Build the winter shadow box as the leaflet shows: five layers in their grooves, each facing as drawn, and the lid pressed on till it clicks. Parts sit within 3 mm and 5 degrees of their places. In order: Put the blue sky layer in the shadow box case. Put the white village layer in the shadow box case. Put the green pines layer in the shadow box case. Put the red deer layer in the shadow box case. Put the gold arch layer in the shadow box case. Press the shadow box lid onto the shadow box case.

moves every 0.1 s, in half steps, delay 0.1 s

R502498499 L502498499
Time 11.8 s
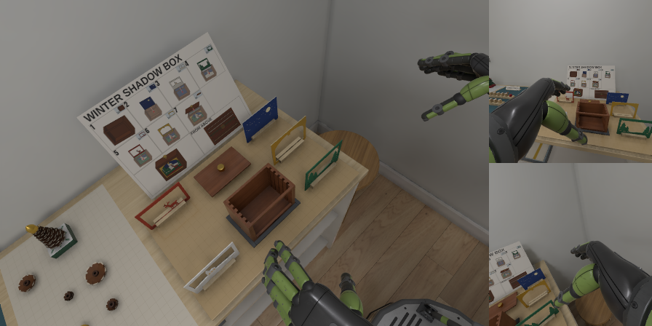C558 R572609351421555527517478596096t515488623i521606624m504606625r487607622l472604602e661635337 L509614273493567574585542469096t515512623i521394624m504394625r487393622l472396602e510648182

R502492499 L502492499
R502478499e498482501 L502478499e498480501
R500462497e498464501 L500462497e500464500
R500450497e498454501 L500450497e498454501
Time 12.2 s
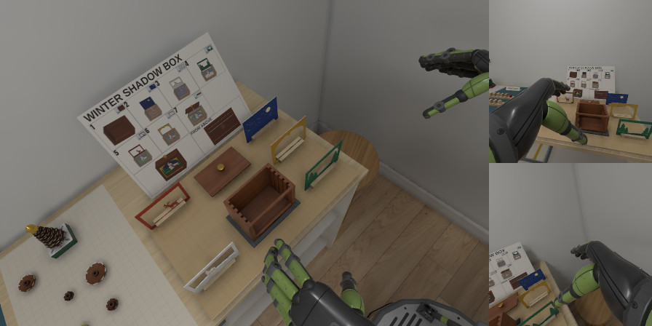C558 R572606351421555527517479596096t515488623i521606624m504606625r487607622l472604602e661634337 L509611273493567574585542469096t515512623i521394624m504394625r487393622l472396602e509646183

R503450498e496456501 L500450497e498456504
R502456499e499460498 L502456499e501460502
R502468499e508466497 L502470499e506468491
L503486498
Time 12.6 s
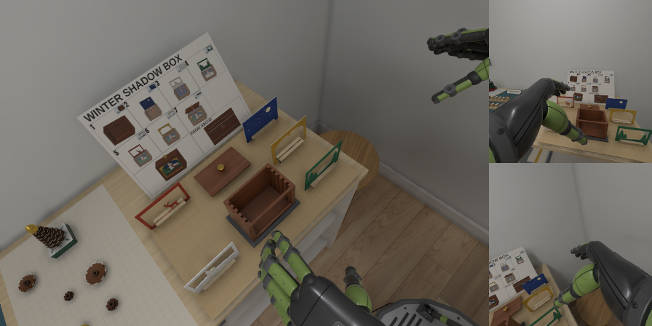C558 R572596351421555527517479596096t515488623i521606624m504606625r487607622l472604602e660624338 L509601273493567574585542469096t515512623i521394624m504394625r487393622l472396602e509637183

hold
hold
hold
hold
B501501500
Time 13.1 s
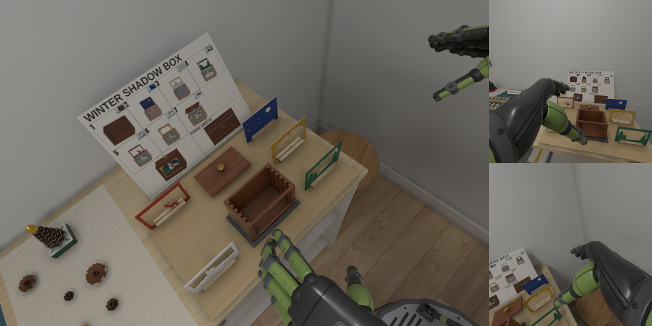C558 R572596351421556527517479596096t515488623i521606624m504606625r487607622l472604602e661622337 L509601273493567574585542469096t515512623i521394624m504394625r487393622l472396602e510635182

B508505499
B519511497
B530518495
B540524494
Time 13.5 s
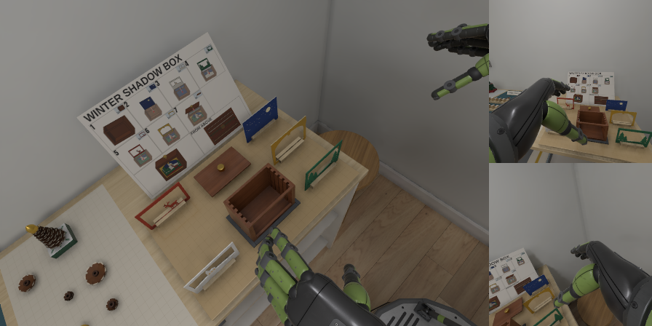C558 R570595352421555527518478596096t515488623i521606624m504606625r487607622l472604602e658622338 L507600274493567574585543469096t515512623i521394624m504394625r487393622l472396602e506635184

B547528493
B553531492
B554532491
B553531491
